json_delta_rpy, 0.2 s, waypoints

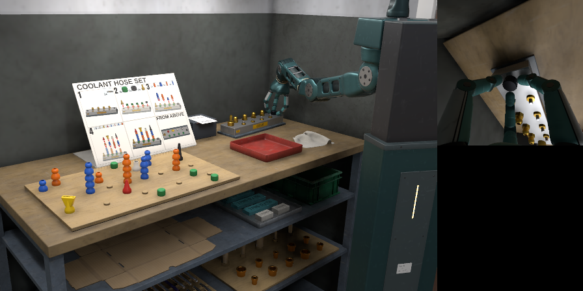R 764 97 62, 17 15 -97, -93 35 -11, 32, tips 0 -25 152, 21 12 152, -21 12 152. Base. Camera -1182 781 548, 93 -20 -31, -21 -98 2

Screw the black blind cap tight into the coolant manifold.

{"arm": {"position": {"x": 0.4, "y": -0.8, "z": -0.3}, "rotation": {"roll": 0.0, "pitch": 0.0, "yaw": 14.0}, "thumb": {"thumb_x": 0.0, "thumb_y": 0.0, "thumb_z": 1.0}, "index": {"index_x": 0.4, "index_y": 0.5, "index_z": 0.1}, "middle": {"middle_x": -1.0, "middle_y": 1.0, "middle_z": 0.0}}, "base": {"forward": 0.1, "left": 0.0, "turn_left": 0.0}}
